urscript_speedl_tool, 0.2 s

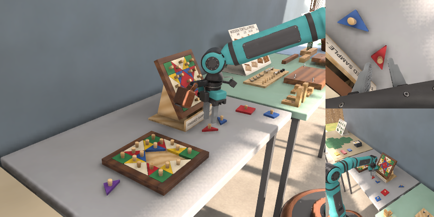R 184 474 1032, 0 100 0, 51 0 -86, 34. Base. Camera 526, 0 39 92, 100 -1 0

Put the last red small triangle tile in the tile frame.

speedl(in_tool([-0.002, 0.002, 0.061, 0.00, 0.00, 0.00]), a=5)
rq_move(177)
set_base([0.000, 0.000, 0.00])
